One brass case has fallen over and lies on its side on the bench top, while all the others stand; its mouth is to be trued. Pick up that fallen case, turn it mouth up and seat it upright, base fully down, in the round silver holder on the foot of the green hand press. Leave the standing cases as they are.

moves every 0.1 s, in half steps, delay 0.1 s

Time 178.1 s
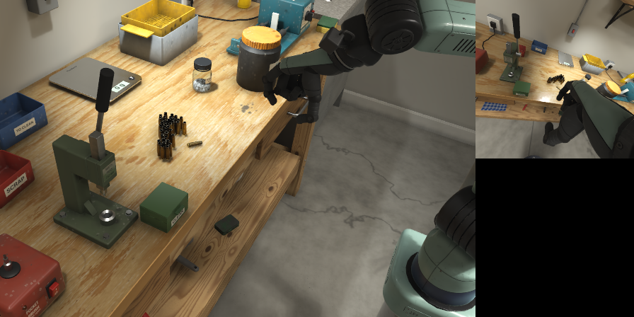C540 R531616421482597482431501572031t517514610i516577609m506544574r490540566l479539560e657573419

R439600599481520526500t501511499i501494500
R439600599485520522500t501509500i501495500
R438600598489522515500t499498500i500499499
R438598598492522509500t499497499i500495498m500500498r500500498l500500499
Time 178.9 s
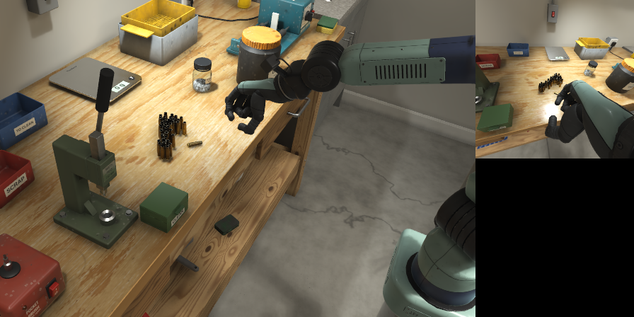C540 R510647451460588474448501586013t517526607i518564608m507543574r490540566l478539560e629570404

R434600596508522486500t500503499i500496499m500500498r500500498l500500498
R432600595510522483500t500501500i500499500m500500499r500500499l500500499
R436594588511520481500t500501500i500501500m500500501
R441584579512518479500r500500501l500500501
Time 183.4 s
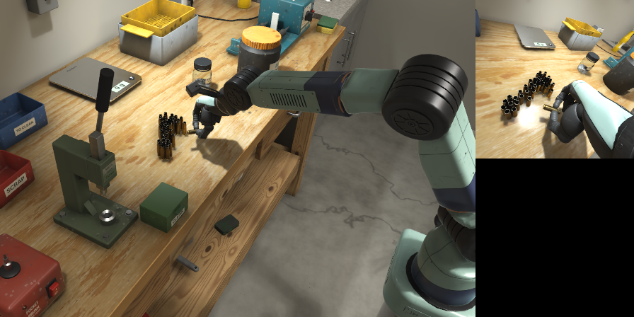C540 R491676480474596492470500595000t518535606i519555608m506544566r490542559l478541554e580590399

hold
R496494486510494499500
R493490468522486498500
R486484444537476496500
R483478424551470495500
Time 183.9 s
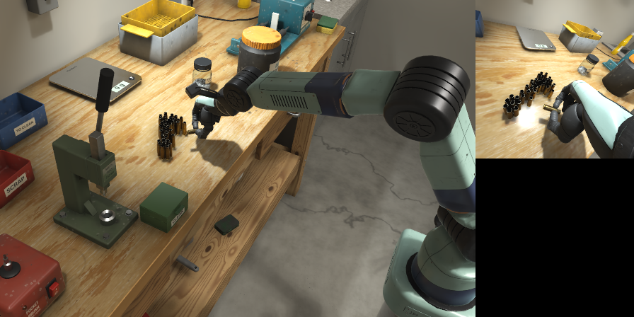C540 R490675479474596495467496594000t518535606i519555608m506544566r490542559l478541554e580589397

R476472404564462493500
R474470388572456490500i500497498
R471468380576450488500
R472466376578448484500t501504498i501496498
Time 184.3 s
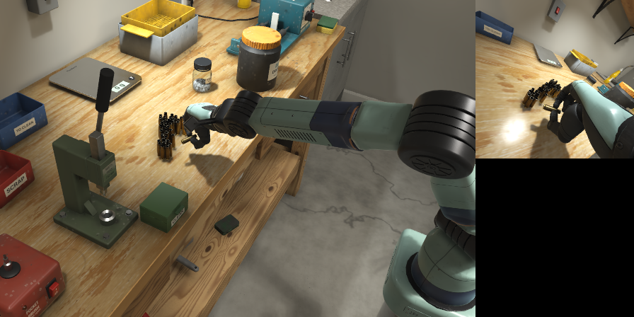C540 R487671467476595521450470581000t518535606i519555608m506544566r490542559l478541554e582594376

R470466375577448482500m500501499r500500499l501500499
R468470374577448482500t501505498i501495498m500501498r500501498l500500498
R465474375576448479500t500506497m500501498
R463478375575446478500i501494497m500500498r500501498
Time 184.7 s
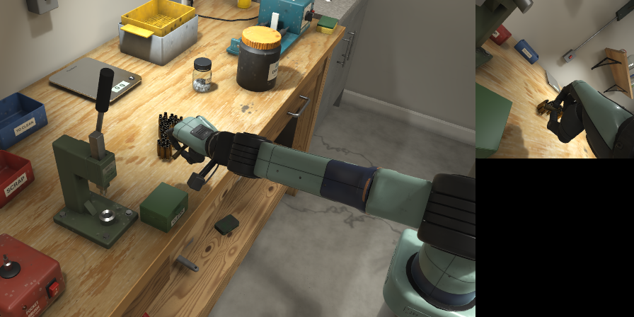C540 R482665448474582552427449545000t518535606i519555608m506544565r490542558l478541553e586608351

R461482379574446475500l500501499
R456488383574448475500t500507497m500500499
R451496387575448473500
R446504393575450473500
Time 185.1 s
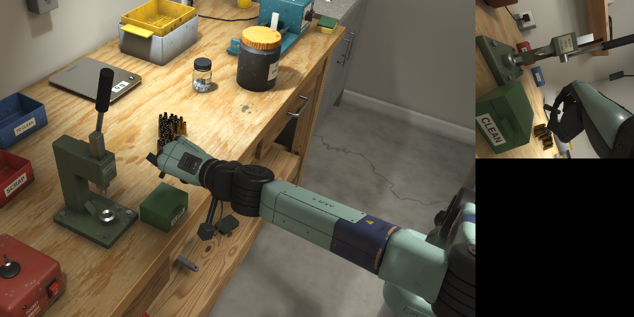C540 R476661430465560572414450500000t518535606i519555608m506545563r490543556l478542551e591624335

R435516403575450473500e492618461
R426528416575454473500
R417538435571458476500
R417540455564466481500
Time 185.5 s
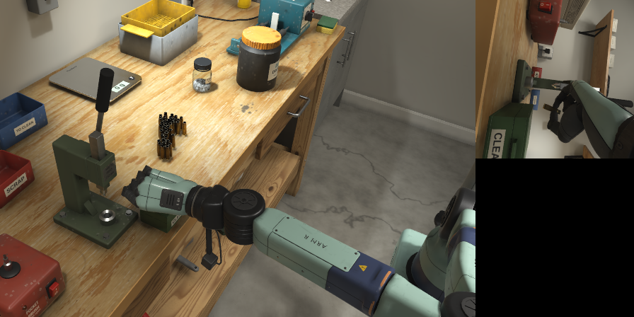C540 R465662414451533580413472459000t518535606i519555608m506545563r490543556l478542551e591642328

R428536473550474485500
R443530484536480488500
R464518491523488492500
Rt501505498i501495498
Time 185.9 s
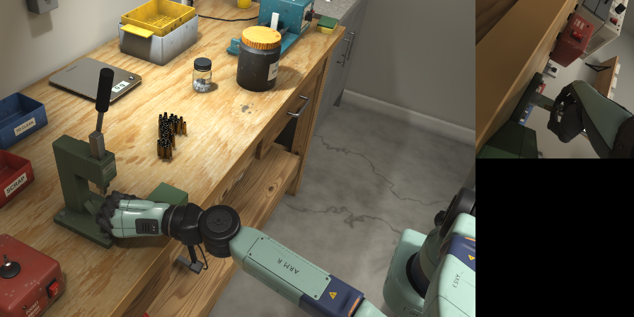C540 R453667408440514579420496440000t518535606i519555608m506545563r490543556l478542551e584659329

Rt500503499i500497499m500500501r500500501l501499501
Rm500500502r500499502
Rm500500503l501499502
Ri501497498r500499502
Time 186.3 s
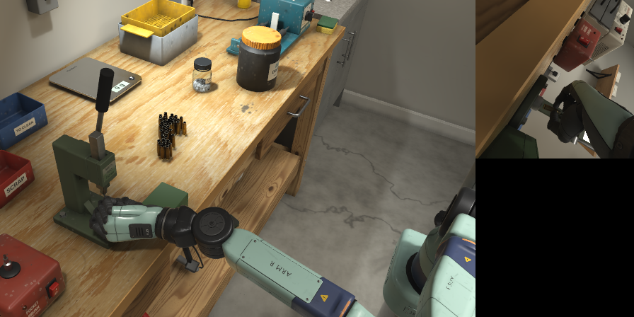C540 R451668407438511578422501438000t518535607i519555609m506545564r490542557l478541552e582661330

hold
hold
hold
hold
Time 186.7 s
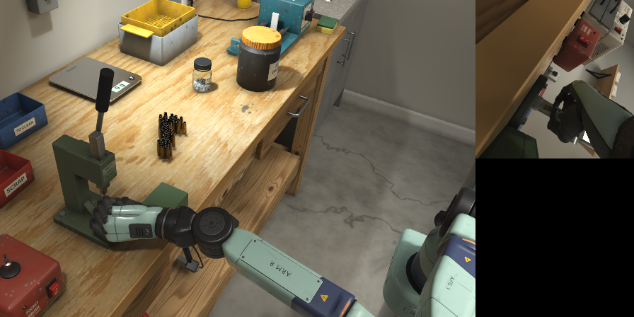C540 R451668407438511578422500438000t518535607i519555608m506545566r490542559l479541553e582661330

hold
R498502503501498510500
R494506506502498517500
R493510508505496524500
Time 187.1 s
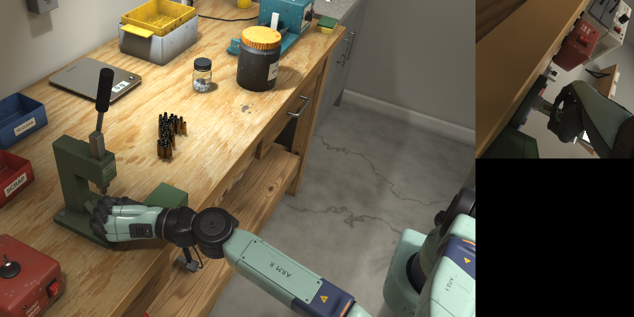C540 R451668408438510578422499438000t518535607i519555608m506545566r490542559l479541553e582662330

R495510504505496524500
R498510503504498518500
R499508502503498511500
R500508500
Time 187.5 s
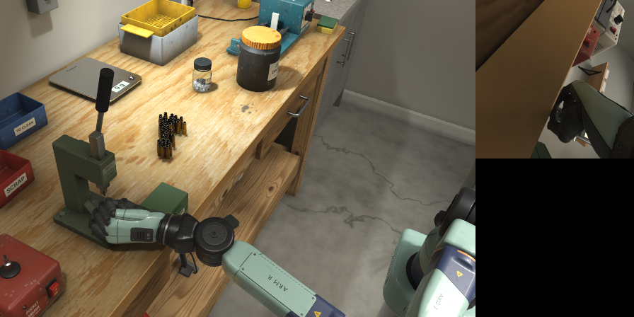C540 R450669408436501577423491436000t518535607i519555608m506545566r490542559l479541553e581681332

hold
R501504498
R501502498
R502502497
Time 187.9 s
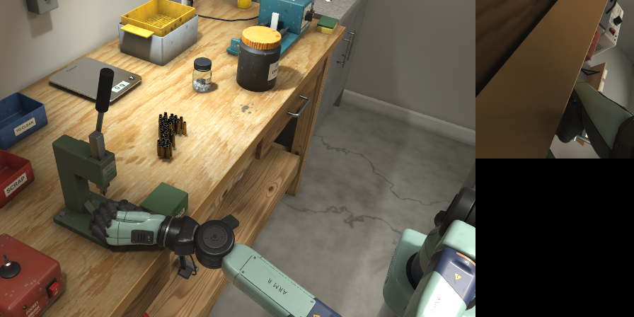C540 R450670408436499577424491436000t518535607i519555608m506545566r490542559l479541553e582685333

hold
R502502497
R503504499
hold
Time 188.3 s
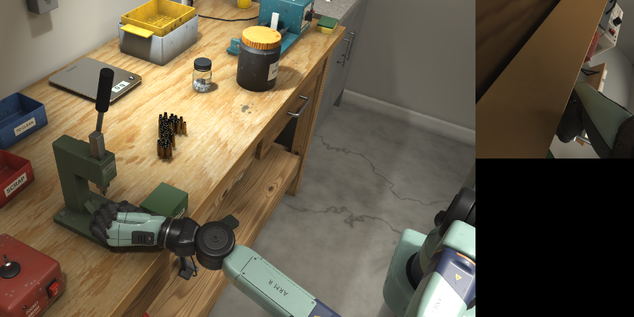C540 R450670408436499577424491436000t518535607i519555608m506545566r490542559l479541553e582685333

R499506502498500499500
R498504503495500497500
R495504504491500492500
R495502504485500487500e492422491
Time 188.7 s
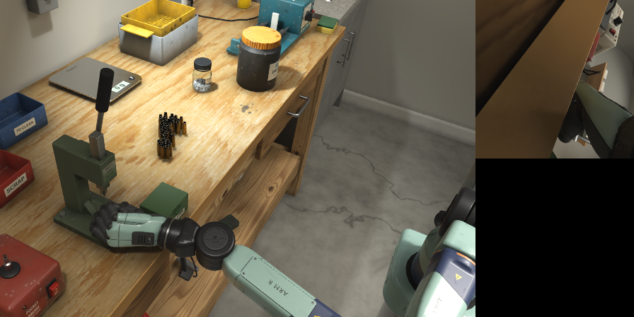C540 R450671408436501577424490436000t518535607i519555608m506545566r490542559l479541553e582685333

R494504506479500484500e489398491
R496504507479500484500
R496504507483500486500
R496504502487500490500
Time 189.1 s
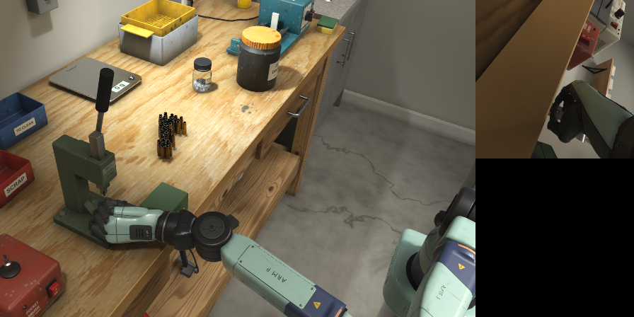C540 R449672409436514576423490437000t518535607i519555608m506545566r490542559l479541553e580672332

hold
hold
hold
hold
